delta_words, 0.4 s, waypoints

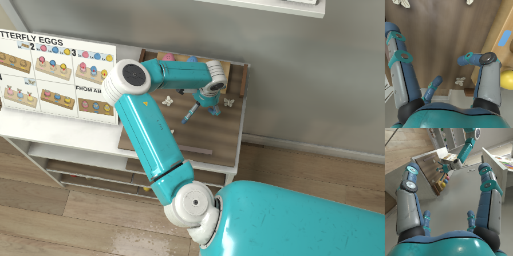R 551 839 424, -94 29 16, 4 -38 92, 126, tips 0 -73 123, 72 0 123, 0 72 123, -72 0 123. L 56 1143 578, -8 99 7, -70 -10 71, 42, tips 0 29 114, 94 0 110, 0 -26 111, -96 0 109. Base. Camera 1221, 1 92 40, 100 -1 0

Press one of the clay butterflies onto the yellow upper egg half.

R right 0 tipaway 0 L right 37 down 6 away 16 tipnear 1 ccw 15 tipright 2 close 2t500498497i502500499m500500500r499500500 B500500500
